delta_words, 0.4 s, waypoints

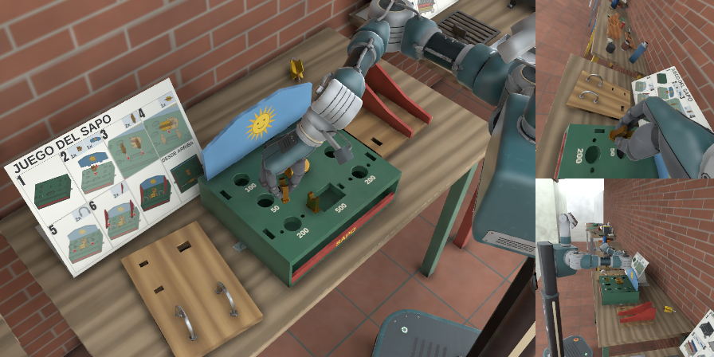R 21 911 732, 0 100 -1, -97 0 -24, 7, tips 15 34 124, 24 55 126, 7 57 125, -10 43 56, -22 41 51. Base. Camera 1152, -1 77 64, 100 1 0

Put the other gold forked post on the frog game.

R up 1 close 7t502519493i498490496m499491496r500500500l500500500 B482407527
